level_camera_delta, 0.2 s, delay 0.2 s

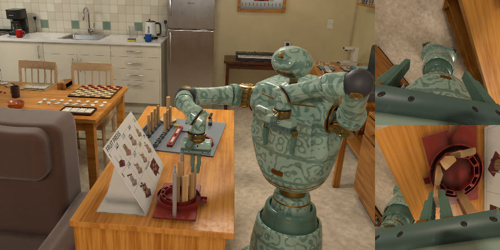R 42 683 1358, -1 100 -1, -99 -1 11, 9. L 365 605 1410, 0 100 0, -70 0 71, 110. Base. Camera 832, 1 35 94, 100 -2 0

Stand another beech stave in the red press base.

R500511500500500500491 L500500500 B500500500
